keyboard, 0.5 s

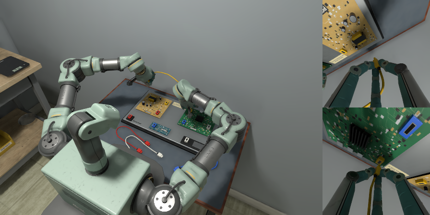R 170 815 837, 28 85 45, -88 3 48, 6, tips 0 -11 147, 6 9 147, -6 9 146. L -58 736 951, 25 83 50, -88 -1 47, 5, tips 0 14 148, 5 -6 147, -7 -6 147. Base. Camera 1744, 1 71 71, 100 -1 0

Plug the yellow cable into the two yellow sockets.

R> d1 f9 s1 e2 z23 L> z23
